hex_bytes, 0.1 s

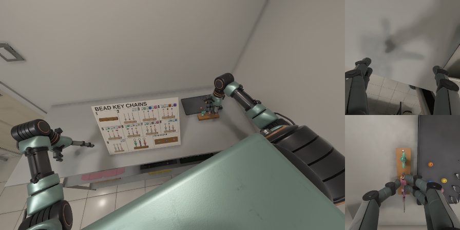R 257 604 468, 0 100 -1, -20 1 98, 6, tips 0 -11 146, 12 12 147, -12 11 147. L -512 610 198, 0 100 0, 90 0 44, 126, tips 0 75 145, 12 -74 147, -12 -74 147. Base. Camera 1486, 0 81 58, 100 0 0

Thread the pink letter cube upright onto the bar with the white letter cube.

800800800800800800FFF800800800800800800800800800800800800800800800000800800800800800800800800800800800800
